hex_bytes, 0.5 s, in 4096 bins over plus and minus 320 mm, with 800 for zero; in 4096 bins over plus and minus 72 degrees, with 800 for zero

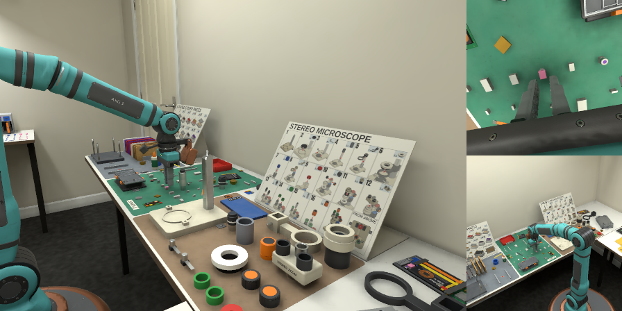R -244 370 1064, 0 100 0, -55 0 83, 18. Base. Camera 1182, 0 24 97, 100 0 0

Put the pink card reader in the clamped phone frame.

7FF80081F800800800D6B800800800
